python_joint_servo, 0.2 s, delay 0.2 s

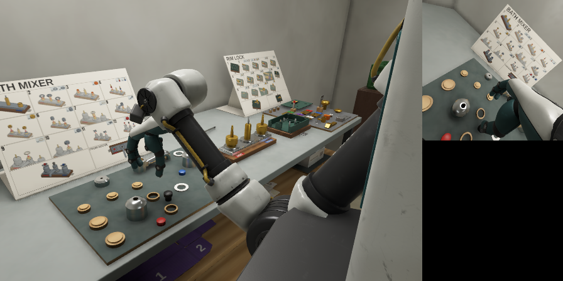R joints 23 -6 110 -9 -94 1, 516 -210 108, 0 0 -100, 100 -7 0, 57, tips 15 11 124, 24 83 125, 7 83 125, -10 40 66, -22 39 60. Torso joints 352. Base. Camera 79 219 434, 48 -78 -39, -85 -53 2
arm.servo_j([0.405, -0.110, 1.920, -0.151, -1.646, 0.010])
arm.gripper.move(0.057)
arm.move_thumb(0.015, 0.011, 0.124)
arm.move_index(0.024, 0.083, 0.125)
arm.move_middle(0.007, 0.083, 0.125)
arm.move_ring(-0.010, 0.040, 0.066)
arm.move_little(-0.022, 0.039, 0.060)
torso.move(0.352)
base.move(0.000, 0.000, 0.000)

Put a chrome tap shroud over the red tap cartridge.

arm.servo_j([0.386, -0.083, 1.939, 0.058, -1.662, -0.206])
arm.move_middle(0.006, 0.083, 0.125)
arm.move_little(-0.021, 0.039, 0.060)
